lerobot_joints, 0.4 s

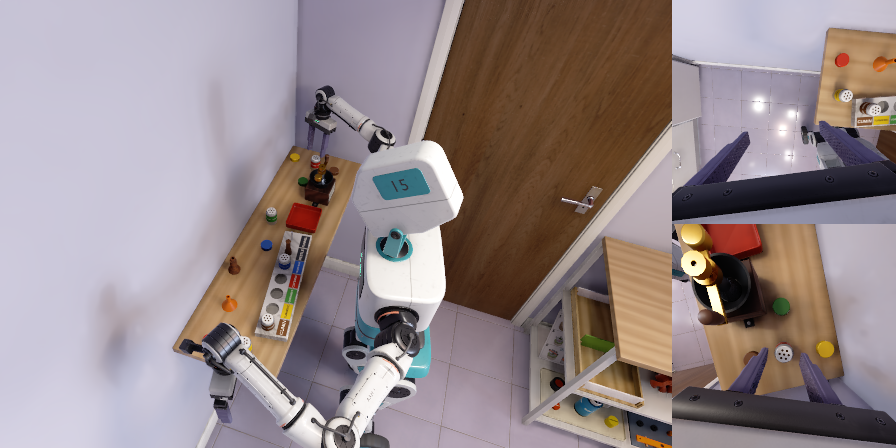R joints 77 85 -62 52 -93 101 -89, 341 -707 105, 7 11 -99, 83 -56 0, 58. L joints 117 62 -92 92 104 -111 33, 441 370 235, 0 0 -100, 0 -100 0, 128. Torso joints 385. Base. Camera 258 752 1335, -2 -65 -76, -99 -7 9
{"right_j1.pos": 77.1, "right_j2.pos": 85.4, "right_j3.pos": -62.3, "right_j4.pos": 51.6, "right_j5.pos": -92.8, "right_j6.pos": 101.1, "right_j7.pos": -89.3, "right_grip.pos": 46, "left_j1.pos": 117.0, "left_j2.pos": 61.9, "left_j3.pos": -92.4, "left_j4.pos": 92.5, "left_j5.pos": 104.3, "left_j6.pos": -110.6, "left_j7.pos": 33.0, "left_grip.pos": 100, "t1.pos": 385.2, "forward.pos": 0.0, "left.pos": 0.0, "turn_left.pos": 0.0}

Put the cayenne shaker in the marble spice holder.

{"right_j1.pos": 75.0, "right_j2.pos": 85.8, "right_j3.pos": -63.3, "right_j4.pos": 51.6, "right_j5.pos": -91.3, "right_j6.pos": 98.4, "right_j7.pos": -89.6, "right_grip.pos": 46, "left_j1.pos": 117.0, "left_j2.pos": 61.9, "left_j3.pos": -92.4, "left_j4.pos": 92.5, "left_j5.pos": 104.3, "left_j6.pos": -110.6, "left_j7.pos": 33.0, "left_grip.pos": 100, "t1.pos": 385.2, "forward.pos": 0.0, "left.pos": 0.0, "turn_left.pos": 0.0}
